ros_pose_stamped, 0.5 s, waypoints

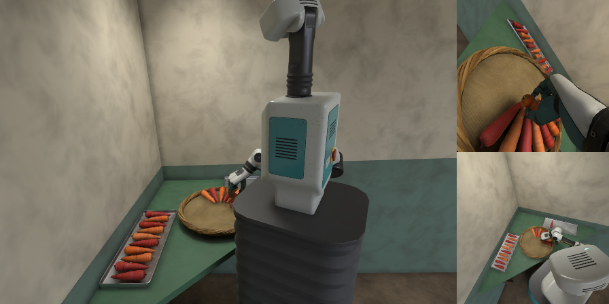R 349 -260 106, 19 1 -98, 60 79 12, 14, tips 15 27 124, 15 67 125, 6 45 63, -10 43 56, -22 42 50. Base. Camera -201 662 717, 50 -80 -34, -86 -52 -5
pose: {position: {x: 0.3489, y: -0.2598, z: 0.1062}, orientation: {x: 0.319, y: 0.943, z: 0.033, w: 0.087}}
gripper: {position: 0.0137}
thumb: {thumb_x: 0.0149, thumb_y: 0.0273, thumb_z: 0.1238}
index: {index_x: 0.0154, index_y: 0.0669, index_z: 0.1252}
middle: {middle_x: 0.0063, middle_y: 0.0452, middle_z: 0.0626}
ring: {ring_x: -0.0101, ring_y: 0.0426, ring_z: 0.0558}
little: {little_x: -0.0219, little_y: 0.0419, little_z: 0.0505}
base: {forward: 0.0000, left: 0.0000, turn_left: 0.000}

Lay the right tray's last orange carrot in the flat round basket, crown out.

pose: {position: {x: 0.2769, y: -0.1657, z: 0.0977}, orientation: {x: 0.225, y: 0.968, z: 0.069, w: 0.087}}
gripper: {position: 0.0000}
thumb: {thumb_x: 0.0167, thumb_y: 0.0454, thumb_z: 0.1186}
index: {index_x: 0.0180, index_y: 0.0484, index_z: 0.1198}
middle: {middle_x: 0.0063, middle_y: 0.0444, middle_z: 0.0631}
ring: {ring_x: -0.0102, ring_y: 0.0428, ring_z: 0.0555}
little: {little_x: -0.0215, little_y: 0.0420, little_z: 0.0504}
